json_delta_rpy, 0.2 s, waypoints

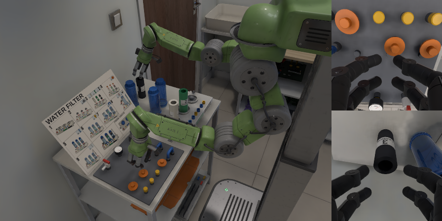R 717 -137 171, 37 9 -92, -23 97 0, 48, tips 19 -32 146, 18 32 146, -18 32 147, -18 -32 147. L 430 311 83, 14 0 -99, 1 100 0, 15, tips 18 16 147, 18 -15 147, -18 -15 146, -18 16 146. Base. Camera -12 793 912, 40 -64 -66, -87 -49 -5

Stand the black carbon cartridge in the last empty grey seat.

{"right": {"position": {"x": 5.3, "y": -1.0, "z": -10.8}, "rotation": {"roll": 0.3, "pitch": -1.7, "yaw": 1.0}, "thumb": {"thumb_x": 0.0, "thumb_y": -0.1, "thumb_z": 0.0}, "index": {"index_x": 0.0, "index_y": 0.1, "index_z": -0.1}, "middle": {"middle_x": 0.0, "middle_y": 0.9, "middle_z": -0.1}, "ring": {"ring_x": 0.0, "ring_y": -0.1, "ring_z": -0.1}}, "left": {"position": {"x": -0.3, "y": 0.1, "z": 0.1}, "thumb": {"thumb_x": 0.0, "thumb_y": 0.6, "thumb_z": -0.2}, "index": {"index_x": 0.0, "index_y": 0.0, "index_z": -0.5}, "middle": {"middle_x": 0.0, "middle_y": -0.1, "middle_z": 0.0}, "ring": {"ring_x": 0.0, "ring_y": 0.3, "ring_z": 0.1}}, "base": {"forward": 0.1, "left": 0.1, "turn_left": 0.0}}
